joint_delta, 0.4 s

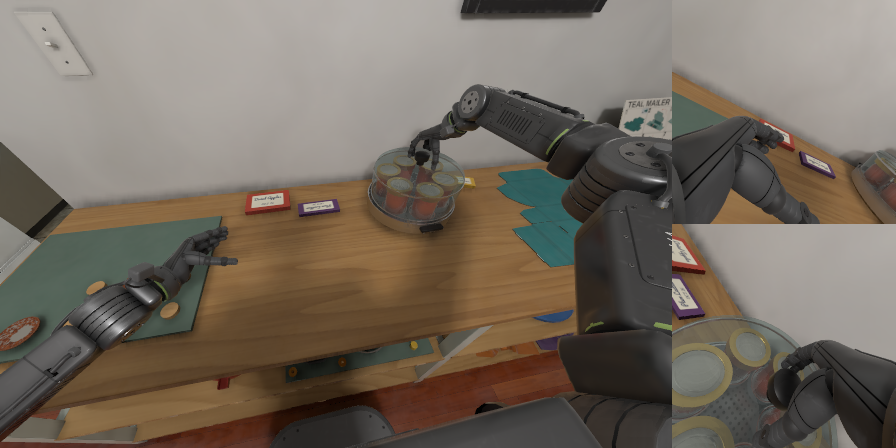R joints 104 48 -107 54 112 -55 -17, 674 -380 942, 0 0 -100, 95 32 0, 74, tips 12 -4 104, 20 83 105, 5 83 105, -8 34 55, -18 33 50. L joints 6 63 -22 132 26 -25 115, 482 156 900, 32 -90 -29, -94 -33 0, 81, tips 13 11 103, 18 -89 104, 3 -90 105, -11 -90 103, -24 -88 86. Torso joints 604. Base. Head -11 45. Camera 133 -16 1277, 69 -13 -71, -19 -98 0

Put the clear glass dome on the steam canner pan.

R557564506567478451516501t500500500i500500500m500500500r500500499l500500499 L500500500501500499500500t500500500i500500500m500500500l500500500 B500500500
